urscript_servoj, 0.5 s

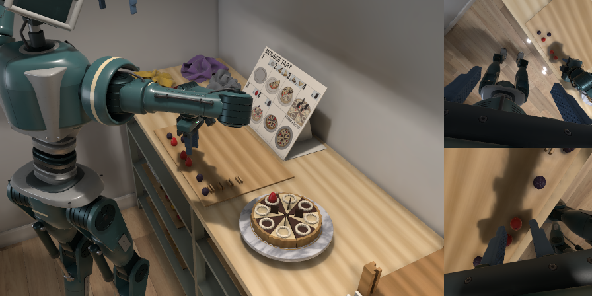R joints 84 79 -107 134 -107 76 -35, 295 -300 96, -1 -1 -100, -100 -4 1, 36. L joints 150 5 -109 75 -30 98 -117, 352 -18 520, 0 0 -100, 0 -100 0, 110. Torso joints 487. Base. Camera -751 -914 928, 74 36 -57, 43 -90 0
servoj([1.4681, 1.3817, -1.8673, 2.3447, -1.8704, 1.3214, -0.6052]) # right
rq_move(171) # right
servoj([2.6241, 0.0950, -1.9081, 1.3092, -0.5235, 1.7126, -2.0404]) # left
rq_move(0) # left
set_torso([0.487])
set_base([0.000, 0.000, 0.0000])

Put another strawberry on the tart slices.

servoj([1.4364, 1.2785, -1.9158, 2.3019, -1.9286, 1.2618, -0.5133]) # right
servoj([2.6235, 0.0952, -1.9081, 1.3068, -0.5230, 1.7141, -2.0413]) # left
